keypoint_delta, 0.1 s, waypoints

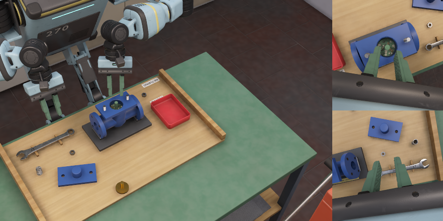R -294 1126 949, 21 92 -33, -83 0 -56, 26. L -108 1158 1081, 3 90 -43, -100 1 -4, 26. Base. Camera 1341, 4 75 66, 100 -5 0

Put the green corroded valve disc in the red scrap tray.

R500501499 L500506496500501501500501502 B500500500
